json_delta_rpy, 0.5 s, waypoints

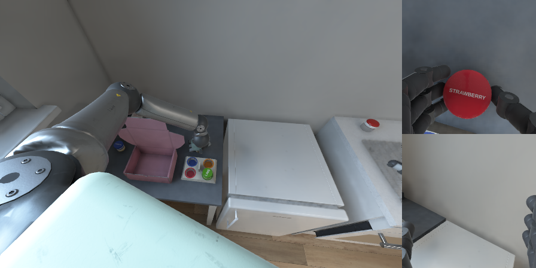R 530 -366 464, 66 74 -7, 73 -63 24, 126, tips 0 -75 145, 23 74 147, 0 74 147, -23 74 147. L 561 258 31, 36 22 -91, 53 -85 0, 47, tips 0 32 144, 23 -30 146, 0 -33 147, -23 -30 146. Base. Head 26 52. Camera 122 31 785, 55 27 -79, 44 -90 0

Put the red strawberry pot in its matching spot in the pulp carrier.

{"right": {"position": {"x": -0.1, "y": -0.2, "z": 0.0}, "rotation": {"roll": -0.1, "pitch": -0.1, "yaw": 0.0}}, "left": {"position": {"x": -2.1, "y": -2.3, "z": 12.2}, "grip": 0.25, "thumb": {"thumb_x": 0.0, "thumb_y": -5.2, "thumb_z": -0.6}, "index": {"index_x": 0.0, "index_y": 3.4, "index_z": 0.2}, "middle": {"middle_x": 0.0, "middle_y": 6.4, "middle_z": -1.0}, "ring": {"ring_x": 0.0, "ring_y": 2.6, "ring_z": -0.5}}, "base": {"forward": -0.1, "left": -0.3, "turn_left": 0.0}, "head": {"pan": -0.1, "tilt": -0.1}}
